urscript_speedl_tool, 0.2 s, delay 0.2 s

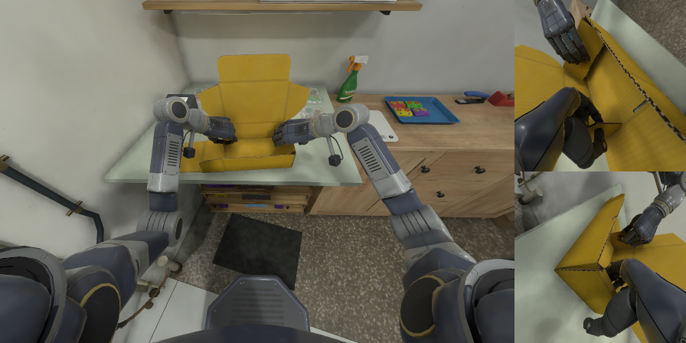R 116 459 475, 0 83 56, -100 1 -2, 69, tips 15 7 124, 21 94 125, 4 88 125, -13 88 122, -28 84 109. L -115 472 487, -5 91 41, -99 1 -13, 0, tips 14 -35 106, 20 -49 108, 7 -46 60, -10 -43 56, -22 -41 51. Base. Camera 506, 0 80 60, 100 0 0

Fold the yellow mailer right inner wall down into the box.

speedl(in_tool([-0.020, 0.004, 0.039, 0.19, -0.36, -0.04]), a=5) # right
rq_move(93) # right
set_thumb([0.000, 0.011, 0.000]) # right
set_index([0.000, 0.000, 0.000]) # right
set_middle([0.000, 0.000, 0.000]) # right
set_ring([0.000, -0.016, 0.000]) # right
set_little([0.000, -0.017, -0.001]) # right
speedl(in_tool([0.000, 0.000, 0.000, 0.00, 0.00, 0.00]), a=5) # left
rq_move(255) # left
set_thumb([0.000, 0.000, 0.000]) # left
set_index([0.000, 0.000, 0.000]) # left
set_middle([0.000, 0.000, 0.000]) # left
set_ring([0.000, 0.000, 0.000]) # left
set_little([0.000, 0.000, 0.000]) # left
set_base([0.000, 0.000, 0.00])
